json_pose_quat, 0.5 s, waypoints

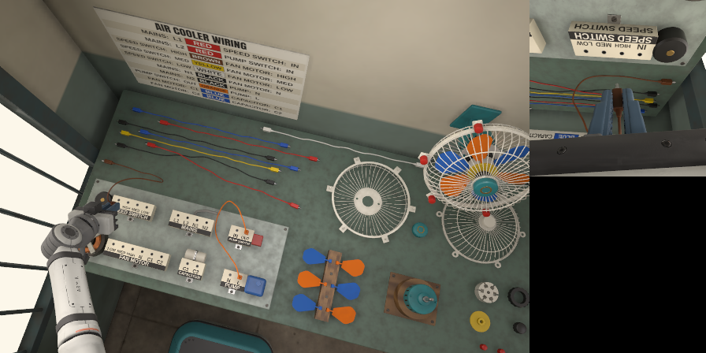R 572 347 138, 56 -3 -83, -10 99 -10, 11. Base. Camera 455 -116 1255, 26 6 -96, 24 -97 0
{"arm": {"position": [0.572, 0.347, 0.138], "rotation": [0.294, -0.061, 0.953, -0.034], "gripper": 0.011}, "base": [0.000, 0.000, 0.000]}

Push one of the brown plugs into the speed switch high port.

{"arm": {"position": [0.572, 0.352, 0.080], "rotation": [0.276, 0.008, 0.961, 0.000], "gripper": 0.000}, "base": [0.000, 0.000, 0.001]}
